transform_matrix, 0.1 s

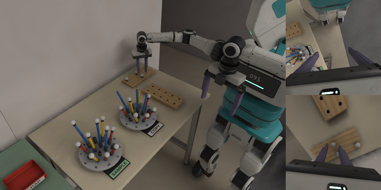R 180 -728 71, -1 0 -100, 89 -46 -1, 42. L 372 -29 356, 0 0 -100, 0 100 0, 128. Base. Camera 1049 285 988, -50 -57 -65, -75 66 0
right matrix: 0.459 0.888 -0.006 0.180 0.888 -0.459 0.002 -0.728 -0.001 -0.006 -1.000 0.071; gripper: 0.042
left matrix: -1.000 0.000 0.000 0.372 0.000 1.000 0.000 -0.029 0.000 0.000 -1.000 0.356; gripper: 0.128
base: 0.000 0.000 0.000

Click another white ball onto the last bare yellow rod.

right matrix: 0.459 0.888 -0.004 0.180 0.888 -0.459 -0.002 -0.727 -0.004 -0.003 -1.000 0.071
